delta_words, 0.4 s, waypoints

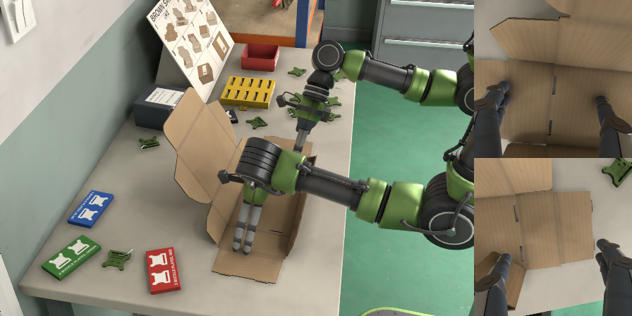R 144 825 1153, -18 98 12, 27 -7 96, 126, tips 0 -75 146, 12 74 146, -12 74 147. L 19 852 905, -15 99 2, 25 1 97, 126, tips 0 76 146, 12 -74 147, -12 -75 146. Base. Camera 868, -1 60 80, 100 1 0

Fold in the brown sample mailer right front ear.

R right 10 down 7 near 27 tipaway 0t500498499i500500500m500500500 L right 2 down 15 near 1 tipaway 0 close 8t500492503m500519506 B500500500
